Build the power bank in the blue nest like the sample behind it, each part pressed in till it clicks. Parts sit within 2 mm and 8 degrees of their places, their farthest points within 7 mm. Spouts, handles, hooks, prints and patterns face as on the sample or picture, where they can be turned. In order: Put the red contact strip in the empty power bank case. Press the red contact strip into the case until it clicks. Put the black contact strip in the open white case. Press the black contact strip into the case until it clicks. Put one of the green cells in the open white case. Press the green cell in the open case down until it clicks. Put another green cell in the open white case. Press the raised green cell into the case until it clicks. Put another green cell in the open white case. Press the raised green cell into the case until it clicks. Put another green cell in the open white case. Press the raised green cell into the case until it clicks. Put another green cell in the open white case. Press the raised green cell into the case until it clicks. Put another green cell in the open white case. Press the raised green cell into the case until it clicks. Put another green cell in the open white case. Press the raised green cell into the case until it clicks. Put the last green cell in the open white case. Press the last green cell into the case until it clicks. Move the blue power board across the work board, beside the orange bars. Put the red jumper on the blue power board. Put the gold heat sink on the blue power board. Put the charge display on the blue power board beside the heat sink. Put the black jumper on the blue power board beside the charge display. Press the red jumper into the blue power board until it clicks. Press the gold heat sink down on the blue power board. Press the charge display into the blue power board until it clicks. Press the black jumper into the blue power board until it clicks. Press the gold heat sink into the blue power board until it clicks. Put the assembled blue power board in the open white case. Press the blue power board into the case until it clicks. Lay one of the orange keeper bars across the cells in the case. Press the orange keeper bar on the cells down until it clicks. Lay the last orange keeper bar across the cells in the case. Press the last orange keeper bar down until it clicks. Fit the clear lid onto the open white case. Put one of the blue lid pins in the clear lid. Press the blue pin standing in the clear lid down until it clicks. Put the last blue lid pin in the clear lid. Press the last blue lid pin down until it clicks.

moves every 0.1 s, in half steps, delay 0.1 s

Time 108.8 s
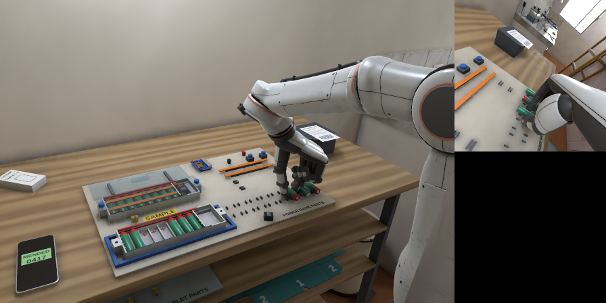C527 R549628453496600498587505549001t521550677i522584678m509562604r486557592l470556583e573531347

Ri501492497m500500495r500500496l501501497
Rm500500495r500500496l501501497
Rm500500496r500501496l500501497
R501502497m500500496r500501496l500500497
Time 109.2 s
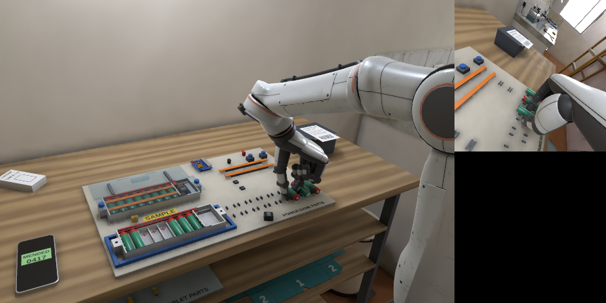C527 R549628453496600498587505549001t522550677i522584678m509561597r486557586l470557578e573531347

R501498497m500500496r499501496l500501497
R502490499m500500496r499501497l500501497
R502482499
R502476499m500501497r500502498l500501498
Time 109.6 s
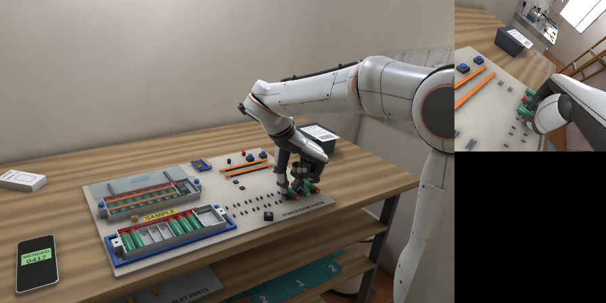C527 R549627453496600498587505549001t522551677i522584677m509562592r486558581l469559574e574531347

R502474499
R499474498500498500500m500502498r500502499
R486480490499484498500
R470488481501468496500
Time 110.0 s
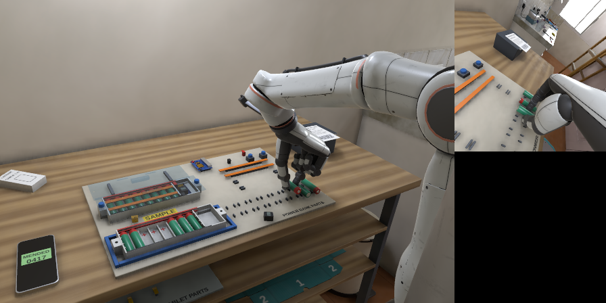C527 R549622453496600498587505550002t522551677i522584677m510563589r486560580l469559572e574531345

R456492471502452495500
R444492463504440494500
R436490457504432494500
R433492456505428496500
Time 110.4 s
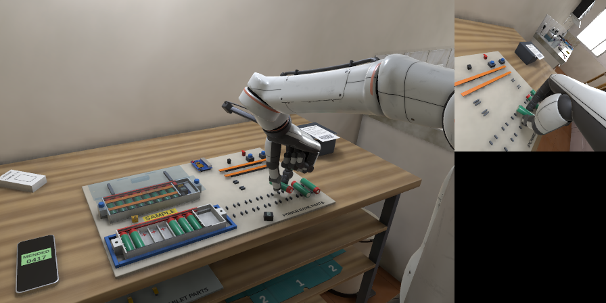C527 R538620446502600499560500580002t522551677i522584677m510564589r486561580l469559572e581531334

R433494456505426496500
R433492456508426497500
R433492456506426500500
R432492454507426502500
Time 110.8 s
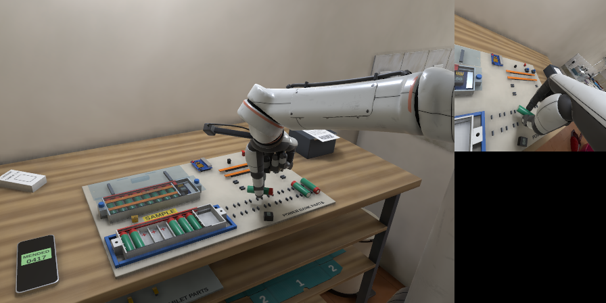C527 R523618437506600505508494600002t522551677i522584677m510564589r486561580l469559572e591533325

R432494454508426504500
R438494457508428504500
R447494464506438504500
R458496471504448505500
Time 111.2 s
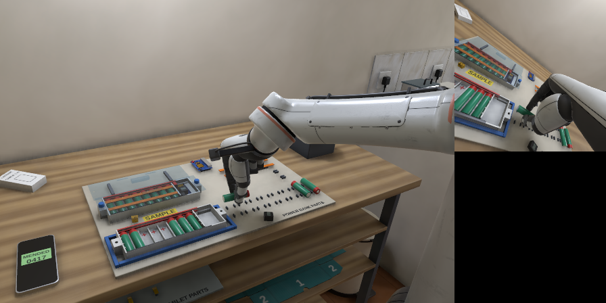C527 R509618428502599513455489589002t522551677i522584677m510564589r486561580l469559572e597535319

R461496474502454506500
R463496475503458508500
R465496479503460508500
R467498480502460506500
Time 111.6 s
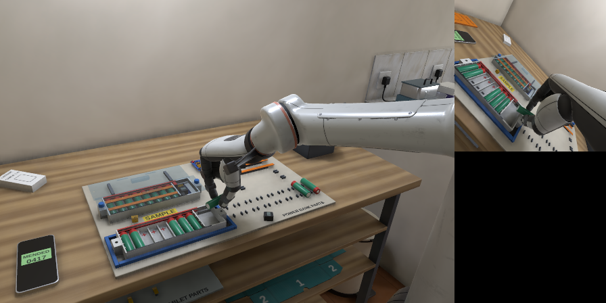C527 R500617422495599516428486568002t522551677i522584677m510564589r486561580l469559572e597535317

R467498478502462506500
R467496478502462506500
R465496479500460506500
R465496479500458506500
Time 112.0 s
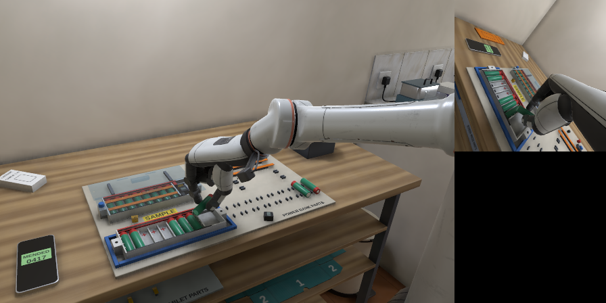C527 R492617417489598516411483543002t522551677i522584677m510564589r486561580l469559572e593534320

R462498478500456506500
R457498475501450508500
R451498471501442508500
R444498469500436511500
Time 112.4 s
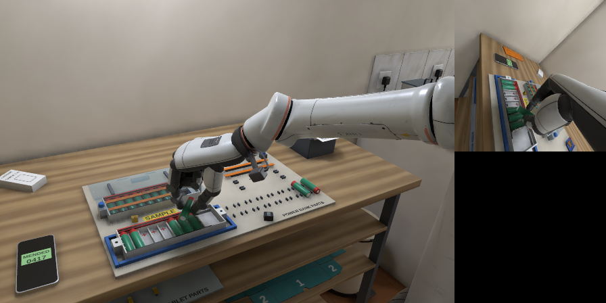C527 R482616411480597512403479508002t522551677i522584677m510564589r486561580l469559572e586532328

R439502467500430511500
R444506469497436510500
R453508475496446508500
R466510483496462506500
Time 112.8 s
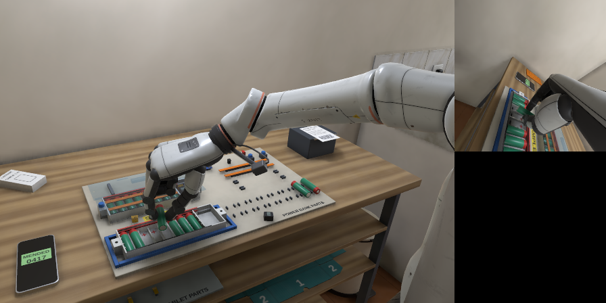C527 R471617404472596503409474466002t522551677i522584677m510564589r486561580l469559572e577531341

R481510490495480504500
R494506496497490503500
hold
hold
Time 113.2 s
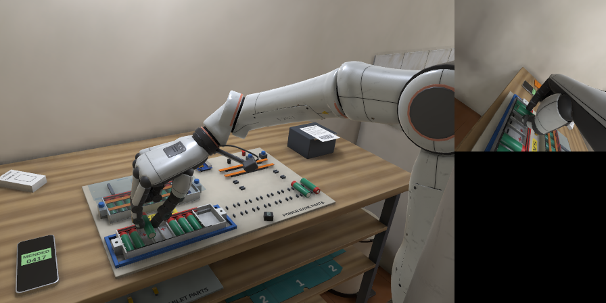C527 R465619401469595496419471449002t522551677i522584677m510564589r486561580l469559572e570532349

hold
R501506497
R501514497
R502514499501498502500
